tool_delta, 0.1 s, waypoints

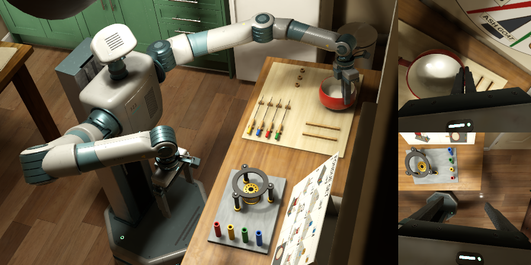R -227 1248 878, 0 100 0, -48 0 -88, 128. L 418 1512 1482, 6 98 -19, 29 -20 -93, 4. Base. Camera 1588, -10 74 67, 99 13 0

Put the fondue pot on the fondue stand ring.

R500500500500500500500 L468528469499500500496 B500500500
